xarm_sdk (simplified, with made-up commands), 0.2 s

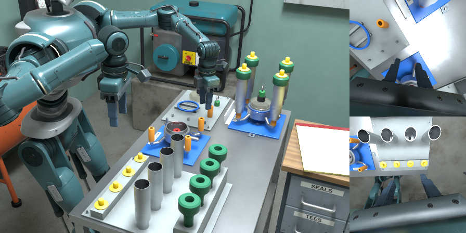R 347 -354 272, 1 1 -100, -2 -100 -1, 62. L 543 58 120, 1 0 -100, 54 -84 0, 38. Base. Camera 650 -1209 783, -15 86 -49, 98 18 2
right.set_servo_cartesian([347.1, -354.3, 272.5, -179.7, -0.4, -1.0])
right.set_gripper_position(478)
left.set_servo_cartesian([543.2, 57.9, 120.0, 179.7, -0.7, 32.8])
left.set_gripper_position(291)
base.move(0.0, 0.0, 0.0)

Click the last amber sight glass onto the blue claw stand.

right.set_servo_cartesian([346.9, -354.2, 272.5, -179.7, -0.4, -1.0])
left.set_servo_cartesian([548.3, 109.7, 106.0, 180.1, -0.4, 33.3])
